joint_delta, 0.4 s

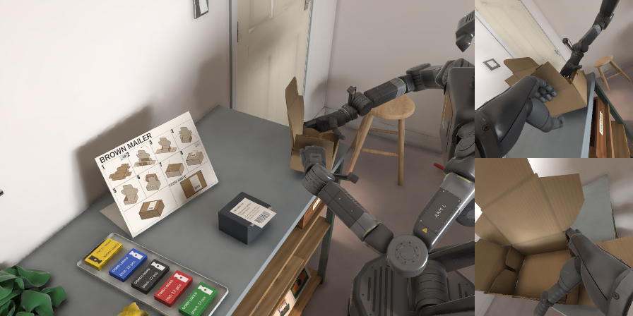R joints 33 61 -51 117 47 -17 97, 471 -124 846, 11 93 -34, 97 -17 -16, 96, tips 18 -37 106, 20 135 102, 4 130 108, -12 131 104, -31 125 83. L joints 41 46 -37 104 111 -53 -55, 460 91 881, 11 -56 -82, -16 80 -57, 46, tips 15 -15 124, 21 -78 125, 3 -75 125, -13 -78 122, -28 -80 109. Torso joints 225. Base. Camera 387 1369 1831, 20 -78 -59, -97 -25 0

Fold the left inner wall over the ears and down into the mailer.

R469476517492454508499500t483504501i502490508m500500500r500499500l500500500 L533437455471459489507502t500500500i500500500m500497500r500500500l500500500
